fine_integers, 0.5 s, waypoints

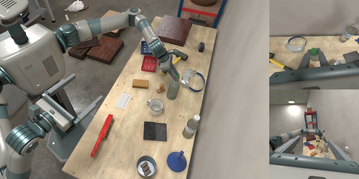R 523 -7 517, -7 99 -9, 97 4 -24, 128. L 674 528 214, 52 25 -82, 43 -90 0, 32. Camera 929 -222 1056, -38 48 -79, 78 62 0
52273,-652,51674,-13386,-11216,-9445,12800,67359,52820,21407,-27986,-6321,-8890,3153

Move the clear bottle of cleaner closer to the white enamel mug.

51126,4660,42283,-15710,-11534,-10160,12800,65243,48155,30891,-29048,-3708,-8699,2491
